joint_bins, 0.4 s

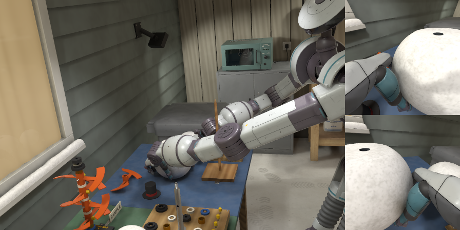R joints 26 59 -33 102 17 -54 102, 672 -446 20, 32 29 -90, 65 -76 -2, 104, tips 16 -5 152, 27 120 154, 6 118 154. L joints 77 -9 -81 32 95 -38 -7, 794 -317 21, -28 -32 -90, -77 64 1, 105, tips 17 5 152, 27 -122 153, 6 -119 154. Torso joints 537. Base. Camera 564 1397 914, 8 -95 -32, -99 -5 -10

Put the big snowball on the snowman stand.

128 132 130 135 132 123 128 190 130 129 129 129 127 128 128 128 128 132 136 124 146 121 128 145 198 132 126 129 128 130 128 128 128 128 128 128 128 128
